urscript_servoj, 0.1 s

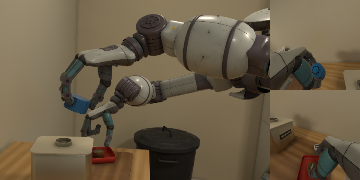R joints 77 58 -50 120 -138 73 -97, 737 -222 78, 14 36 -92, 93 -36 0, 39, tips 21 17 153, 21 97 155, 9 55 85. L joints 135 44 -93 97 52 -68 75, 907 171 344, 35 -6 -93, -92 -19 -33, 51, tips 22 -19 153, 30 -92 155, 6 -89 153. Torso joints 416. Camera 1111 974 528, -40 -90 -19, -92 39 6
servoj([1.3465, 1.0078, -0.8746, 2.0895, -2.4107, 1.2711, -1.6930]) # right
rq_move(172) # right
set_thumb([0.021, 0.017, 0.153]) # right
set_index([0.021, 0.097, 0.155]) # right
set_middle([0.009, 0.055, 0.085]) # right
servoj([2.3508, 0.7628, -1.6285, 1.6996, 0.9016, -1.1873, 1.3036]) # left
rq_move(146) # left
set_thumb([0.022, -0.019, 0.153]) # left
set_index([0.030, -0.092, 0.155]) # left
set_middle([0.006, -0.089, 0.153]) # left
set_torso([0.416])

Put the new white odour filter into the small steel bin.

servoj([1.3695, 1.0025, -0.8619, 1.9879, -2.3642, 1.2128, -1.7726]) # right
rq_move(170) # right
set_thumb([0.021, 0.016, 0.153]) # right
set_index([0.022, 0.099, 0.155]) # right
set_middle([0.009, 0.054, 0.091]) # right
servoj([2.3502, 0.7613, -1.6288, 1.6977, 0.9017, -1.1868, 1.3031]) # left
rq_move(178) # left
set_thumb([0.024, -0.030, 0.152]) # left
set_index([0.030, -0.083, 0.153]) # left
set_middle([0.006, -0.088, 0.154]) # left
